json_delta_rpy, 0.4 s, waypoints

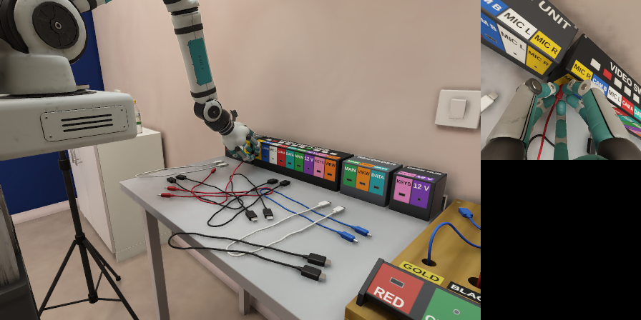R 667 135 65, 73 -1 -69, -22 -95 -22, 20, tips 0 -18 146, 16 -5 146, 10 14 146, -10 15 146, -17 -6 146. Base. Camera -31 -608 350, 62 72 -29, 75 -66 -3

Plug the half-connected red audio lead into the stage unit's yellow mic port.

{"arm": {"position": {"x": -21.7, "y": 0.5, "z": 31.9}, "rotation": {"roll": 0.0, "pitch": -0.4, "yaw": 0.0}, "grip": 0.19, "thumb": {"thumb_x": 0.0, "thumb_y": -3.8, "thumb_z": 1.1}, "index": {"index_x": 5.2, "index_y": -1.6, "index_z": 1.4}, "middle": {"middle_x": 3.7, "middle_y": 4.7, "middle_z": 1.6}, "ring": {"ring_x": -3.4, "ring_y": 3.7, "ring_z": 0.3}, "little": {"little_x": -4.7, "little_y": -1.8, "little_z": 0.4}}}
